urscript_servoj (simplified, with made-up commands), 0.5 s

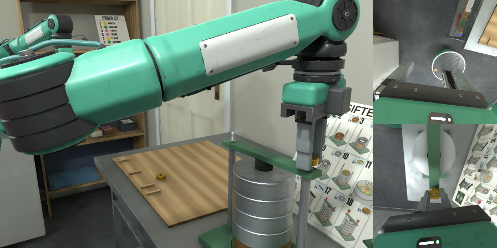R joints 111 72 -97 62 -90 104 -114, 556 -710 237, 0 0 -100, 97 24 0, 26. L joints 113 69 -83 129 115 -107 64, 389 307 275, 0 0 -100, 0 -100 0, 110. Torso joints 546. Base. Camera 164 -1005 419, 49 83 -26, 86 -51 -2
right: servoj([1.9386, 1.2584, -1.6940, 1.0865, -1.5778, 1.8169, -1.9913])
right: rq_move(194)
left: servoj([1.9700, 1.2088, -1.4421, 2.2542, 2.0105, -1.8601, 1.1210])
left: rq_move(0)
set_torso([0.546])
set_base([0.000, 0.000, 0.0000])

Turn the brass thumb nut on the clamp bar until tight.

right: servoj([1.9317, 1.2547, -1.6927, 1.0792, -1.5708, 1.8118, -0.8684])
right: rq_move(255)
left: servoj([1.9664, 1.2079, -1.4446, 2.2530, 2.0062, -1.8576, 1.1191])
set_torso([0.547])
set_base([0.000, 0.000, 0.0004])
